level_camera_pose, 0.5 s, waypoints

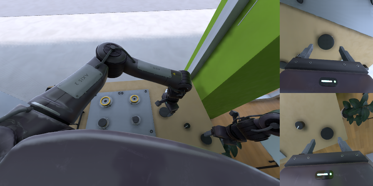R 410 578 73, 0 100 1, 97 0 -25, 78. L 172 597 249, 0 100 0, -31 0 95, 90. Base. Head 10 58. Camera 1533, 0 85 53, 100 0 0
R603644268500600501597500475078 L543649312500600500469500595090 B500500500 E500500

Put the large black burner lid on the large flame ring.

R602644268499600500597501476078 L543664312500600500469500595090
